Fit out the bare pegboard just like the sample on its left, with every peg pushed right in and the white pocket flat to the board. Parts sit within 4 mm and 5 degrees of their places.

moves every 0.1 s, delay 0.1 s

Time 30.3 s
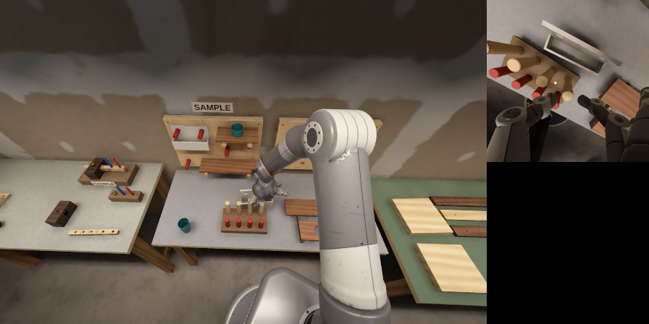C551 R522717366500600500588500547034t500470675i530625657m500527678r470625657e542564319 E528550

R502519499t500504500m500495500
R500513499t500504500m500495500
R500506500t500504501m500495500
Rt500504501m500495500
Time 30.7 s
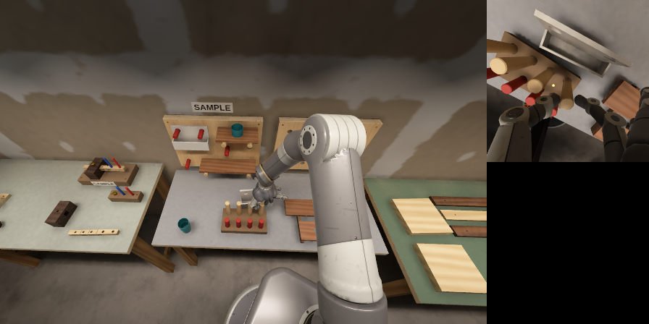C551 R522724365500600500588500547024t500474675i530625657m500521678r470625657e542569321 E528550

Rt500499500m500499500
Rt500510496i500497503m500483493r500497503
Rt500522490i500493506m500466483r500493506
Rt500530485i500493506m500457474r500493506
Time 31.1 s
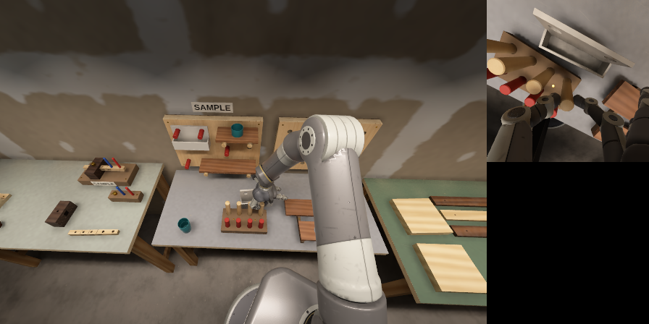C551 R522724365500600500588500547019t500476675i530622659m500518677r470622659e542569321 E528550

Rt500529486i500492506m500458475r500492506
Rt500529486i500492506m500457475r500492506
R499499499t500529487i500492506r500492506
R500494499i500492505r500492505
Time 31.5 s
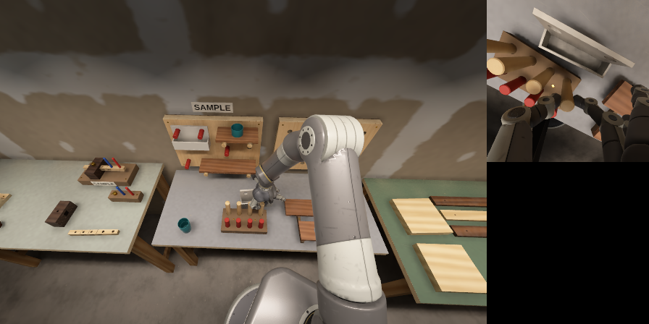C551 R522724365500600500588500547018t500477675i530611668m500518677r470611668e542569321 E528550

R500487500i500492505r500492505
R500476500i500492505r500492505
R502468500500500501500i500492504r500492504
R508468502503501501500
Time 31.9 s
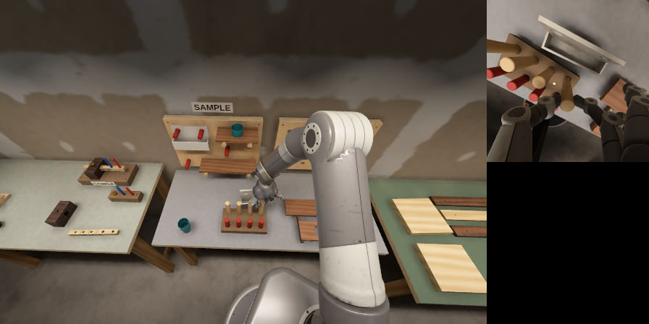C551 R523715365500600501588500547018t500477675i530602673m500518677r470602673e544562316 E528550

R516475505506502501500
R526485509510503503500i500495502r500495502
R536496512514504504500
R542502513516504504500
